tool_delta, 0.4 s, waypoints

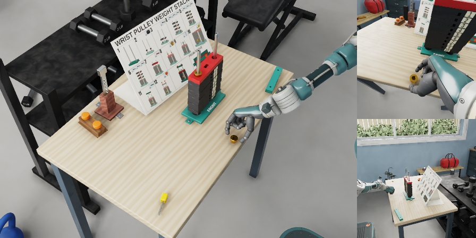R 198 1078 885, -32 87 -38, -77 0 64, 27, tips 15 18 124, 15 76 126, 6 43 74, -10 40 66, -21 39 60. Base. Camera 1108, 0 75 67, 100 0 0

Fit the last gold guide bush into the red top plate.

R495500509500500500499t500501500i500498500m500500500l500500500 B500500500
